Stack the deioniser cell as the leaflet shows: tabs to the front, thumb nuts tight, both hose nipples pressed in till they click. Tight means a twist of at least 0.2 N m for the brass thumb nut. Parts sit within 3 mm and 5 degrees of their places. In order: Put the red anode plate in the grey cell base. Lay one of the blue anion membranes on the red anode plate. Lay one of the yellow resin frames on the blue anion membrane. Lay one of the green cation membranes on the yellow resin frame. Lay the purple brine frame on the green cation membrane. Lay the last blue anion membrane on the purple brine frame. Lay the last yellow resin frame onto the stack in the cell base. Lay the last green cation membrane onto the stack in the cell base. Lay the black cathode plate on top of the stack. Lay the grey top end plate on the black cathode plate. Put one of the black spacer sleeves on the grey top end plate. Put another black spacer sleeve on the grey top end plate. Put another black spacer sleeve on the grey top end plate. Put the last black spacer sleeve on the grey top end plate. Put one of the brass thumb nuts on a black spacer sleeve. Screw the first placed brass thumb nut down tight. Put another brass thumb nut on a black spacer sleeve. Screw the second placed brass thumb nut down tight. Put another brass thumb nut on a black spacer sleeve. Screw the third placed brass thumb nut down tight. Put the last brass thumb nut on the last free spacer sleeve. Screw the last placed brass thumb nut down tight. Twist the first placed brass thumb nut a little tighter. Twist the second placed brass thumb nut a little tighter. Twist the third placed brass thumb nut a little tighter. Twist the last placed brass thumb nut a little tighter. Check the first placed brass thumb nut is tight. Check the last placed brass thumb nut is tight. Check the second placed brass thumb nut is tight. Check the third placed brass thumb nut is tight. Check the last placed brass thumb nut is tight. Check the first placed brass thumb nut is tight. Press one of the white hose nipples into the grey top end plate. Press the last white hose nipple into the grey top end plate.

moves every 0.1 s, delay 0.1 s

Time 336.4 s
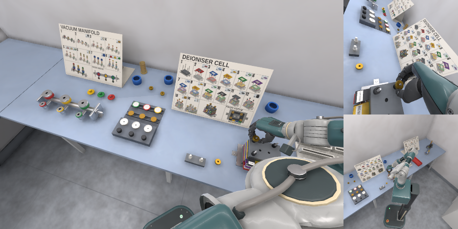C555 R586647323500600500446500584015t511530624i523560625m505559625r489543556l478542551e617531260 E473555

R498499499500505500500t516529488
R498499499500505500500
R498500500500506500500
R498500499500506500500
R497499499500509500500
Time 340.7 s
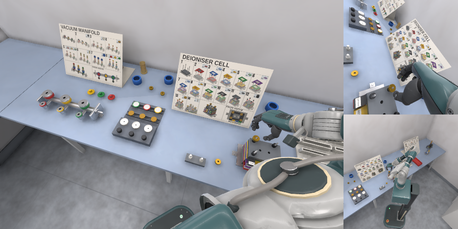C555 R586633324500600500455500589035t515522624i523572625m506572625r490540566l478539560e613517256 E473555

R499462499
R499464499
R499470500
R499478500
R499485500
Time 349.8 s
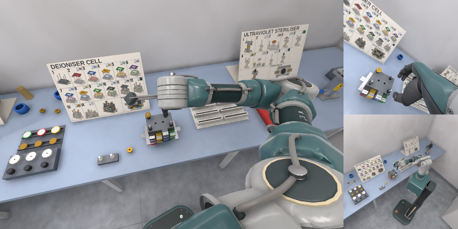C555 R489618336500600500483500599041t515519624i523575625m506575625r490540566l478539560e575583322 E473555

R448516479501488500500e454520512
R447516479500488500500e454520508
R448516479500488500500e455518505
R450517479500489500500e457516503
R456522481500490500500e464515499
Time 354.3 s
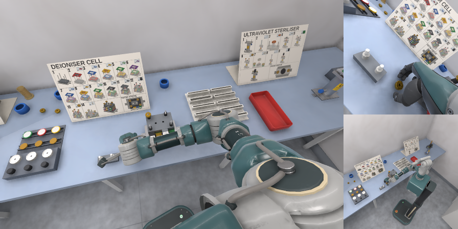C555 R452675322500600500455500589041t515519624i523575625m506575625r490540566l478539560e544610316 E473555

hold
hold
hold
Rt500504500i500496500m500496500
Rt500505500i500495500m500495500
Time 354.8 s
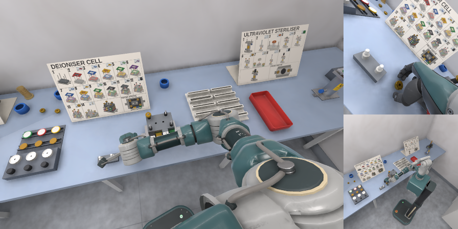C555 R452675322500600500455500589040t515519624i523574625m506574625r490540566l478539560e544610315 E473555

Rt500505500m500495500
Rt500504500i500495500m500495500
Rt500504500i500495500m500495500
Rt500504500i500495500m500495500
Rt500504500i500495500m500495500
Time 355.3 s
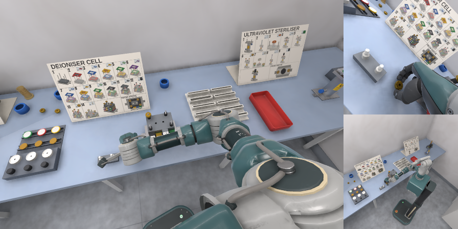C555 R452675322500600500455500589025t515526624i523566625m506566625r490540566l478539560e544610315 E473555

Rt500504500i500495500m500495500
Rt500504500i500495500m500495500
Rt500501500i500499500m500499500
Rt501509498i499497499m500496498r500500499l501500499
Rt501516495i499493497m500493496r500500497l501500497
R500498499t502521493i499490497m500491496
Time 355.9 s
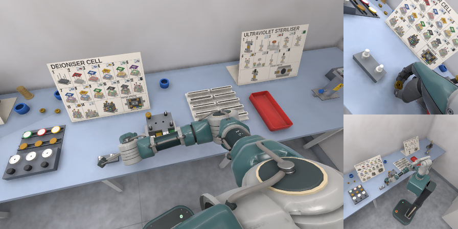C555 R452675322500600500455500589019t515529625i523563626m506562625r490540566l479539559e544610315 E473555

R500490499r500500497
R499479499i498490497m499490496r500500497l501501497
R499469499
R499464499i498489496r500500497e501488511
R500460498r500500497l500500498e500486512
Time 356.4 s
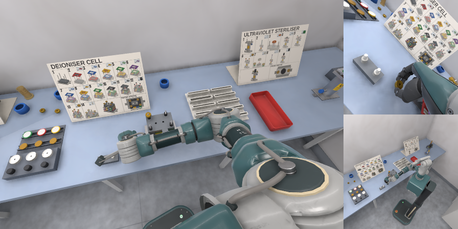C555 R452666322500600500455500589016t516531624i524562625m505561625r490540561l479540555e545607318 E473555

R499458498e499485512
R499458498t501519494i498490497r500501497l500500498e498486510
R500458499e498486510
R501457500e499485511
R506458503500498500500r500501499l500501499e504482512
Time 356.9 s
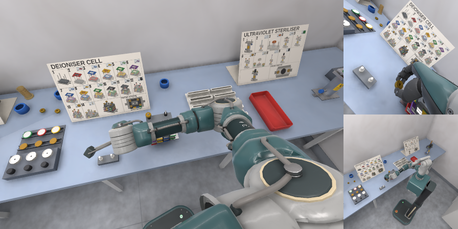C555 R452646322500600500454500589016t515530624i524562625m505561625r490540557l479540552e544600323 E473555

R515460508500495500500
R527465515500492500500
R538476521500489500500r499501499l500501499
R543488524500488499500
R541498523500488499500
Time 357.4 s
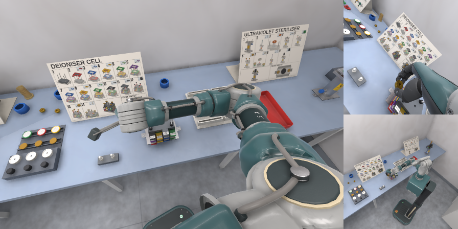C555 R464629329500600500444500583016t515530624i524562625m505561625r490541556l478541551e563588326 E473555

R533503519500490500500r500502499
R523509513500493500500e533485490
R513513507500496500500
R505514502
R501512500
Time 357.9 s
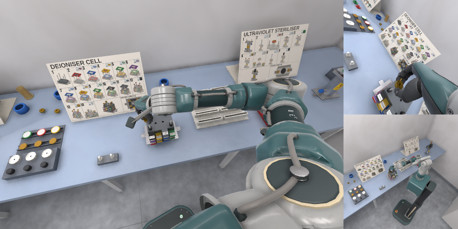C555 R476633337500600500433500575016t515530624i524562625m505561625r490543555l478542551e576583322 E473555

R500509499500500500500
R500508499
R500506498
R500505498
hold
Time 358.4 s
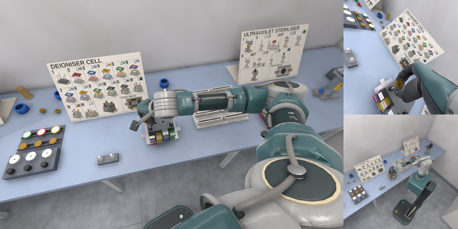C555 R477637337500600500433500574016t515530624i524562625m505561625r490543555l478542551e577584321 E473555

R499501499
R499500499
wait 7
R501501498
R502503497
R501505497
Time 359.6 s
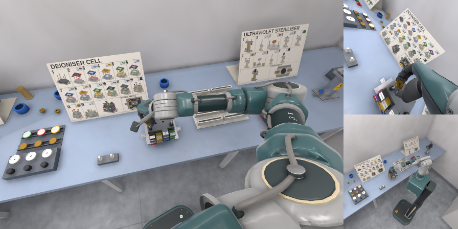C555 R477638337500600500433500575016t515530624i524562625m505561625r490543555l478542551e577585320 E473555

R500505498
R499505498t500519494i498489496m501491496
R500505498
R500505499
R500505499
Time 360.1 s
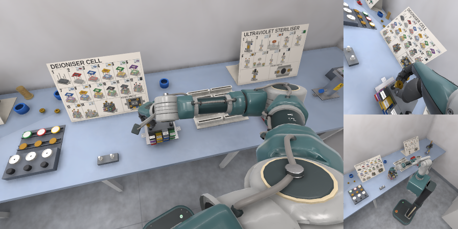C555 R477641336500600500433500574016t514530624i524561625m507562625r490543555l478542551e577586320 E473555

R499506498
R499505498
R500505498
R500505498t503519494
R500505498
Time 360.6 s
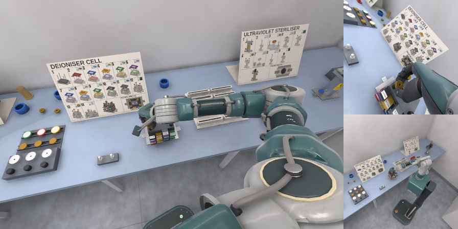C555 R477644336500600500433500575016t514530624i525561625m507562625r490543555l478542551e577587319 E473555

R499505498
hold
R500499498
hold
hold
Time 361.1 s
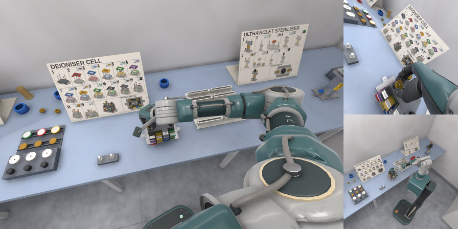C555 R477645336500600500433500575016t514530624i525561625m507562625r490543555l478542551e577587319 E473555

Rt504519494
hold
hold
R499500498t504521493i497489496m499490496
R499500498500505500500i497488496m499489496
R499500498500524499500t504522493
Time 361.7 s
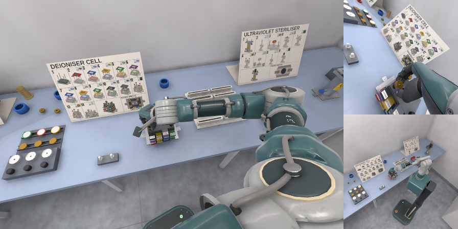C555 R477645336500600500434500575016t515530624i524561625m506562625r490543555l478542551e577588319 E473555

R499500498500545500500
R499500498500557500500e454536500
R499500498500557500500
R499500498501538500500
R500500498501517500500
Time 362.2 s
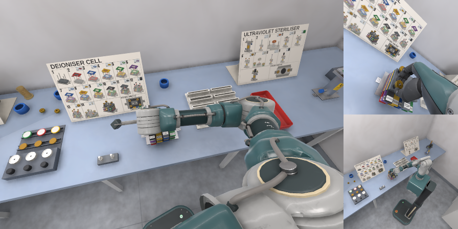C555 R477645336500600499504501600016t515531624i524562625m506562626r490543555l478542551e558602318 E473555

R500500498
hold
hold
R499500498500499499500t501511497i498493498m500494498
Rt501500500i500500501m500499500
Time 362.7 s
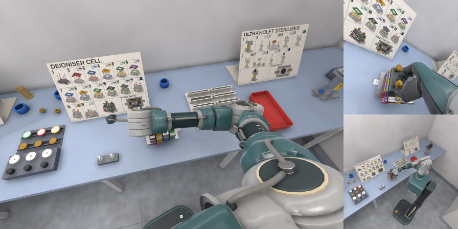C555 R477645336500600500511500599016t516531624i524562625m506562626r490543555l478542551e558603318 E473555

R499500498500498500500t500499500i500501500m500501500
R499501498500494500500t500499500i500501500m500502500
R499501499500477500500t500498500i500502499m500502500e523484503
R499500499500459500500t500497500i500502500m500502500
R500499499500448500500t500495500i500505499m500506499r500498504l500499503
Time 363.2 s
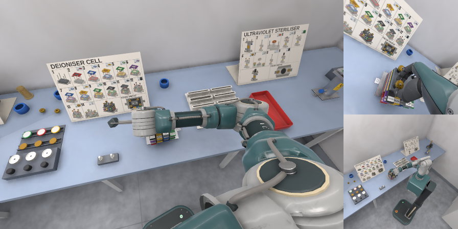C555 R477645336501600500490500599022t516528624i524565626m506565626r490543555l478542550e561601319 E473555

R500499498500445500500t499496500m500505499
R500499499500445500500t499498500m500503500r500498507l501498506
R500499499499446500500r500500504l501499503e526463503
R499498499499451500500r500500503e515463508
R499498500500455501500r500500502l500500502e504458514
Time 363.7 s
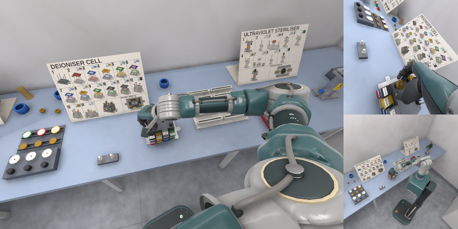C555 R477645336502600500411502545030t515524625i524569625m506569626r490541562l479540556e579581321 E473555

R499499500500459501500r500500502l500500503e496460516
R501498501500462501500r500500502l500500502
R500498500500464500500r500500502l500500502
R500499500500463500500
R499499499500459500500r500499501
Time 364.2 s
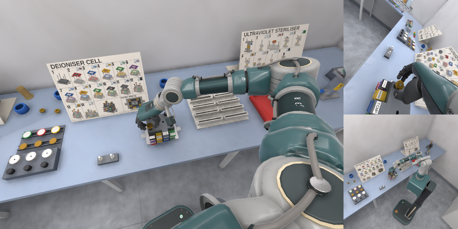C555 R477645336501600501402501480030t515524625i524569625m506569626r490541565l478539559e575570327 E473555

R499499498499454500500r500499501
R499499497499450500500e466508513
R499500498499447499500
R500499499500445499500
R500499498500444499500
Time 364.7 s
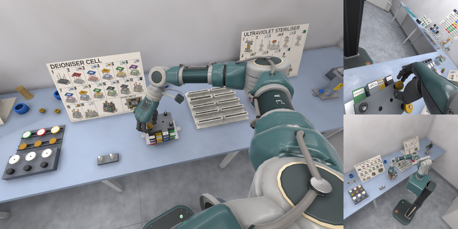C555 R477645336500600500443500418030t515524625i524569625m506569626r490540566l478539559e563572331 E473555

R500499499500444499500e450499510
R500499499501444499500
R500499500501451499500e456490507
R500500499501460499500
R501500500501472498500
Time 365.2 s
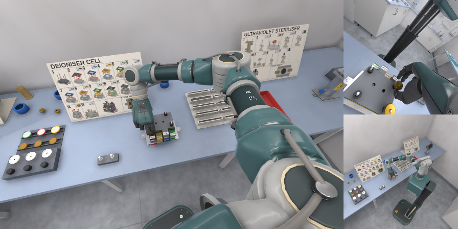C555 R478645336499600499528500404030t515524625i524569625m506569626r490540566l478539559e542572335 E473555

R501500499501481499500
R500499499501491499500
hold
hold
R500500499500500500500
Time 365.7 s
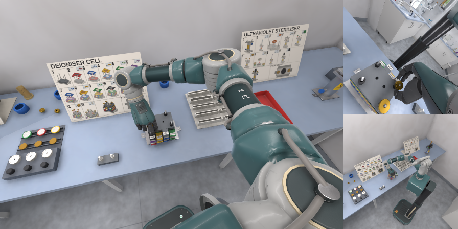C555 R478645336500600500550500413030t515524625i524569625m506569626r490540566l478539559e535571336 E473555

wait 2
Rt500505500i499497501m500495500
R499499499500501500500m500494500
R499499499500502500500t500505500i500496501m500494500
R499499498500502500500t500500499i500494500m500494500
R500500498500502500500t500499500i500493500m500494500
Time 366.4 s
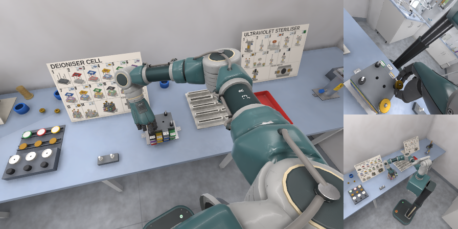C555 R478645336500600500548500412022t515527625i524565626m506563626r490540566l478539559e535571336 E473555

R500500498500505500500i500493499m500494499
R500500499501524500500i500493499m500500499e514501500
R499500499501545500500t501510498i499496499m500496498r500500499
R500500499500557501500t502519495i498493497m500492496r500500497l501500498e544503496
R499500499500560501500t503525492i498490496m499487494
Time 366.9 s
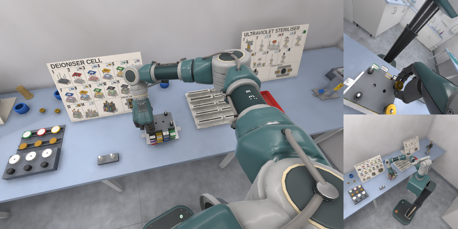C555 R478645336501600500499500400018t515528624i524560626m506561626r490540565l478539559e546572335 E473555

R499499499500560501500t502521494i498491497m499488495r500500497l501501497
R499499499500560501500t503522492i498490496m499487494r500500497e552497487
R499499499501559501500r500500497l501500498
R499499499501557501500r500500497l500500498
R499499499501550501500t502521493r500500497l500500498e532489489
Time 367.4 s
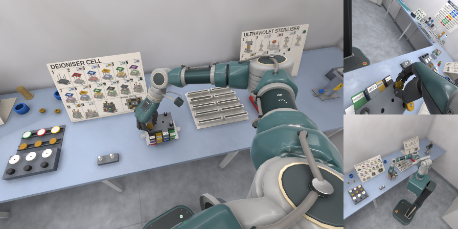C555 R477645336501600500415501448016t515529624i524560625m505561625r490540561l479540555e569570329 E473555

R500499499501541501500
R500499499500536501500r500501497l500501498
R500499499500528501500t501518494i499492497m500489495l500501498
R499498499500515501500t501520494i498490497m500488495l500501498
Rt501518494i498491497r500501499l500501498
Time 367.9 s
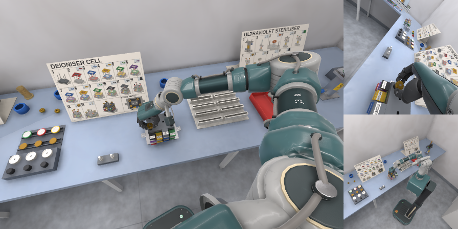C555 R477645336500600499400500500017t515529624i524560625m506561626r490541557l478541552e576567327 E473555

Rt501514496i499493498m500490496
Rt501515496r499501499
Rt500511497i499495498m500493497
Rt500504499i499498499m500497499r500500501
R500499498501499500500t500500499i499501500m500501500r501500501
R500499498501498500500t500499500i500501500m500501500
R500499498500496500500t500499500i500502500m500502500
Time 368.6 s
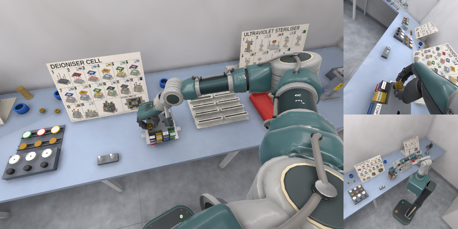C555 R477645336500600500400500499020t515527624i524561625m506562626r491542557l478542551e576567326 E473555

R500500499500485499500t500498500i500502500m500502500
R500500499500473499500t500495500i500507500m500507499r500499501l500499501
R499500499500465499500t500497500i500507500m500507499r499499502l500498504e486514504
R500500498500458500500t500499500m500505499r499499506l501497504
R500500497500452500500t500501500i500502500m500501500l501498505
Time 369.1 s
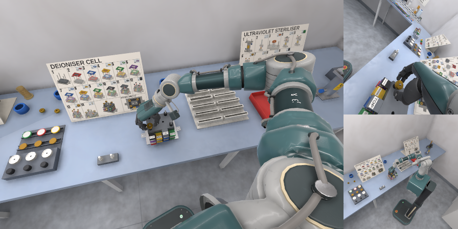C555 R477645336501600500408501462031t515523624i524568625m506569625r490541558l478540553e571571328 E473555

R499499498500449500500l500500503
R499500498500448499500r500500502l500500503
R500500499500448499500r500500502
R500499499500448499500r500500502e452500511
R500500499501448499500r500500502l500500502
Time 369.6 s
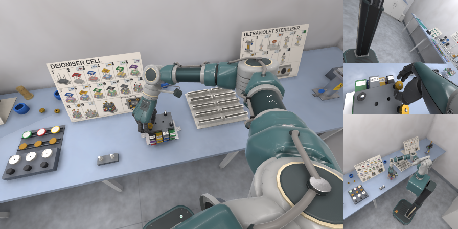C555 R477645336499600499470499405031t515524624i524569625m506569625r490540564l478539558e552574333 E473555

R500500499501449498500e455492507
R501500499501456498500
R501499500501466499500l501500500
R501500500501477499500e483496501
R500500500501486499500
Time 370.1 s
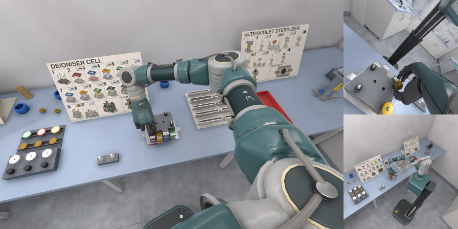C555 R478645336499600499542499409031t515524624i524569625m506569625r490540566l479539560e537572336 E473555

R500500500501493499500
hold
hold
Ri500499500
R499499498500501500500t500504500i500495500m500495500
R499499498500502500500i500495500
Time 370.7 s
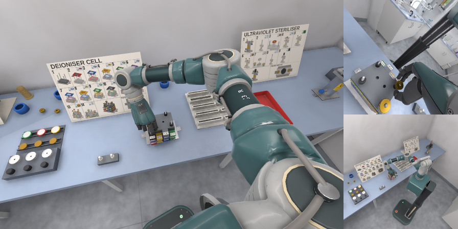C555 R478645336500600500550500413029t515525624i524568625m506568625r490540566l479539559e535571336 E473555

Rt500504500i500495500m500495500
R500500499500502500500t500504500i500495500m500495500
Ri500495500m500495500
R500499498500506500500t500499500i500499500m500495500
R500500498501524500500t500504499i499497499m500498499
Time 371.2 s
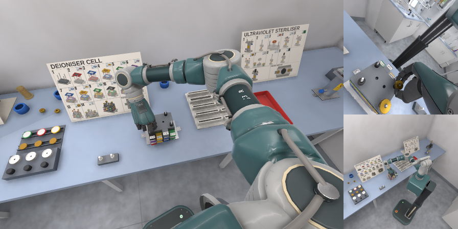C555 R478645336500600500546500411020t515527624i524562626m506562626r490540566l479539559e536572336 E473555

R500500499501545500500t501514496i499493497m500495497r500500498l500500498e532503498
R500500499500557501500t502522493i498489496m500493496r500500497
R500499499500560501500t504523493m500492496l501500497e549501493
R500499498500560501500t505522493i498489496m500491496r500500497
R500499498500560501500r500500497l501501497
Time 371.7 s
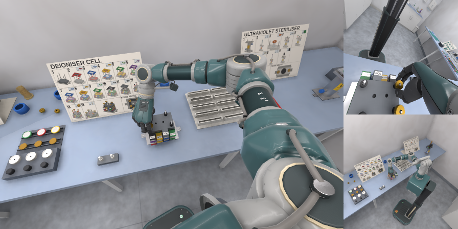C555 R477645336501600500459501409016t513530624i524561625m506561625r490540563l479539557e556573333 E473555

R500499498500559501500t506521493i498488496m499490496e549494486
R500499498500557501500r500500497l500500498
R500499498500550501500t507522493l500500498
R500499498501543501500r500501497l500500498
R500499497501537501500
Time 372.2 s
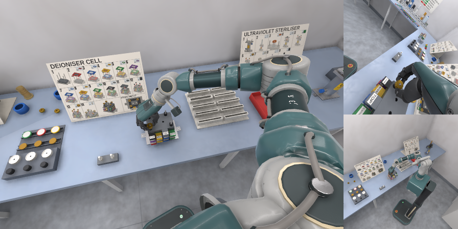C555 R477645336501600500403501476016t514530624i524562625m506560625r490540559l479540553e574569327 E473555

R499499497500527501500r500501498l500501498
R499499497500514501500
hold
Rr499501499l500501499
hold
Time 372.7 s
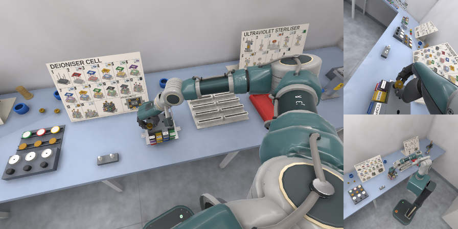C555 R477645336500600500400500501016t514530624i524562625m506560625r490542556l478542551e577568326 E473555

Rt504515495i498491497m500494497
R499499497500499500500t501505499i499497499m500498499r501500500
Rt500499500i500501500m500501500r501499501l500499501
R499499497500498500500t500499500i500501500m500501500
R499499497500495500500t501499500i500502500m500502500
R500500498500484499500t501498500i500503500m500502500
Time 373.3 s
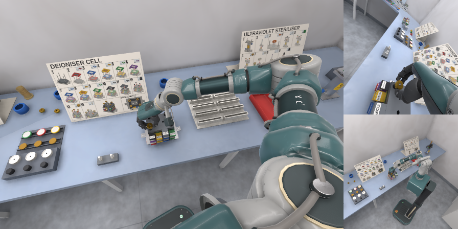C555 R477645336500600500400500499020t513528624i524563625m506562625r491541557l478541551e577568326 E473555

R500500499501472499500t501495500i500506500m500507500r500500502l501500501
R499500499500463500500t501496500m500507500r500498503l501499504e486514504
R499500498500456500500t501498500i500503500r499499505l500499503
R500500498500450500500m500502500l500499506
R500499499500447499500
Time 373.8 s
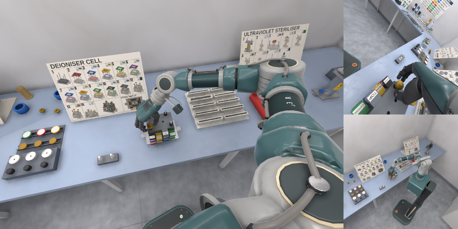C555 R477645336500600500422500438031t515524624i524569625m506570625r490540562l478540556e568573329 E473555

R499499499500446499500m500499500r500500502
R499499498500445499500r500500502e452502512
R500499499500445499500r500500502l501500501
R500500499501445499500r500500502e451493509
R500500499501446499500
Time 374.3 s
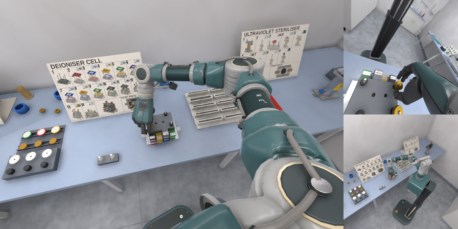C555 R477645336499600499503499400030t515524624i524569625m506569625r490540565l479539559e546574334 E473555

R500499500501446499500e457489505
R501500500501446498500r500501501
R501499500502445498500
R500500500502447499500e476492500
R500499500502455499500e481487501
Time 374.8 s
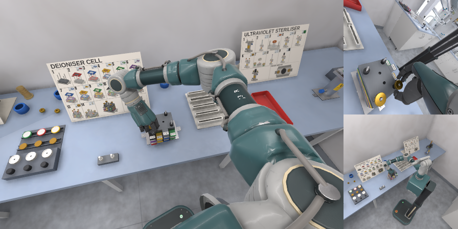C555 R478645336499600499582500442030t515524624i524569625m506569625r490540566l479539559e530570336 E473555

R500499500501464499500e487486501
R500499500501476499500
R500500500501485499500
R500500499501493500500
hold
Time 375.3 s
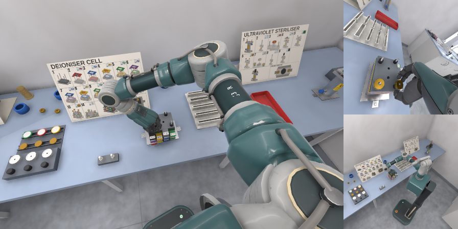C555 R478645336500600500598500479030t515524624i524569625m506569625r490540566l479539559e526566336 E473555

R499499499500500500500
hold
hold
R500500498i500499500
R500500498500501500500t500505500i500495500m500495500
hold
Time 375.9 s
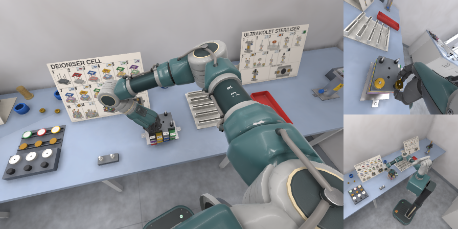C555 R478645336500600500598500479029t515525624i524568626m506568625r490540566l479539559e526566336 E473555

R500499499500502500500i500494500m500495500
R500499499500502500500t500504500i500494500m500495500
R500500499500502500500t500499500i500494500m500495500
R500500499500505500500t500501500i499498500m500499500
R500500499500524500500t501509498i499496498m500497498r500500499l500500499e504503500
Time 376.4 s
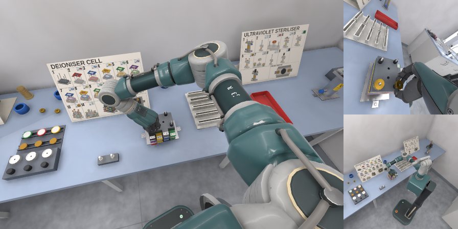C555 R478645336500600500597500474020t515527625i524561626m506562626r490540566l479539559e526567336 E473555

R499500499501545500500t502519495i498493497m500493497r500500497l500500497
R499500498500557500500t503524492i498489496m500490495
R500500498500560501500m500489495r500500497e528510500
R500500497500560501500i498488496m500488495r500500497l501501498
R500500497500560501500l501501498
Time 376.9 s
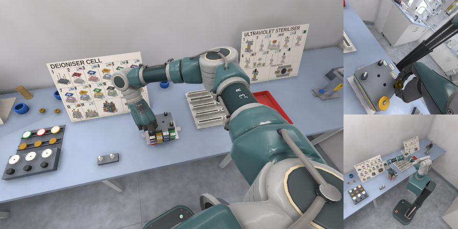C555 R478645336500600500540500408017t515530624i524561625m507562625r490540562l479540556e537570336 E473555

R500500498500560501500m499488495r500500497l501501498e545505496
R500500498500560501500t503523492r500500497l500500498
R499500498501560501500
R499500498501559501500r500501497l500500498e551497488
R499500499501558501500
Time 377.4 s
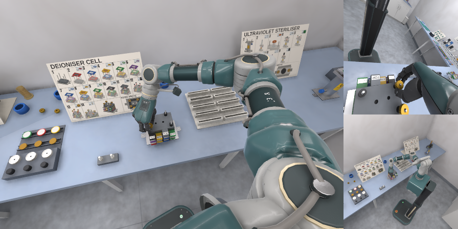C555 R477645336501600500441501419016t514530624i524560625m506562625r490540558l479540553e561571332 E473555

R499500499500557501500
R499500499500549501500r499501499l500501499e531489489
R499500499500541501500
R499500499501535500500
R499499498501528501500r500501499l500501499
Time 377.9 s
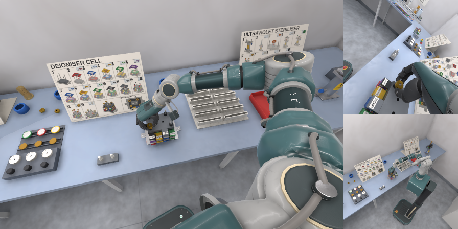C555 R477645336501600500402501481016t515530624i524560625m506562625r490542557l478541552e573567328 E473555

R499499498500516501500
hold
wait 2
Rt502513496i499494498m500494497
R499499498500499500500t500501500i500499500m500499500
R499499498500498500500t500499500i500501500m500501500
